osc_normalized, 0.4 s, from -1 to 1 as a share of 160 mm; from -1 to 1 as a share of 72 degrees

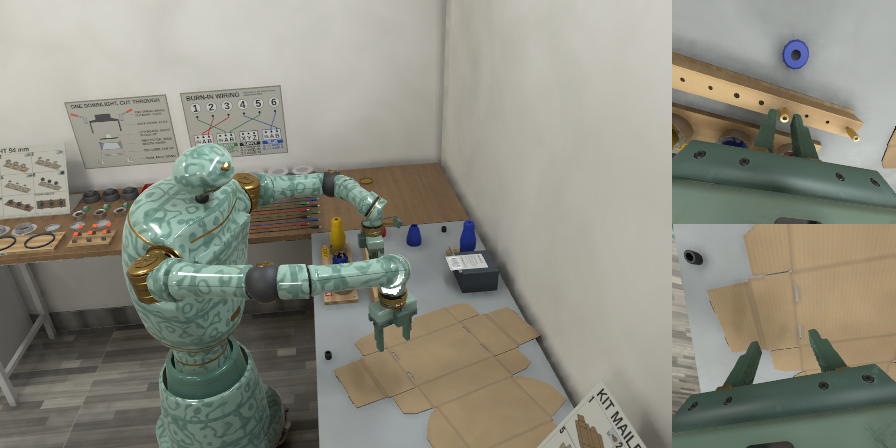R 682 -117 110, 0 0 -100, 68 73 0, 66. L 527 253 66, -1 0 -100, 45 -89 0, 21. Base. Camera 941 -1133 1045, -31 81 -49, 94 32 -6

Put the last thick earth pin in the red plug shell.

[0.000, 0.000, 0.000, 0.000, 0.000, 0.000, -0.20, 0.004, 0.001, -0.003, 0.000, 0.000, 0.000, 1.00, 0.000, 0.000, 0.000]
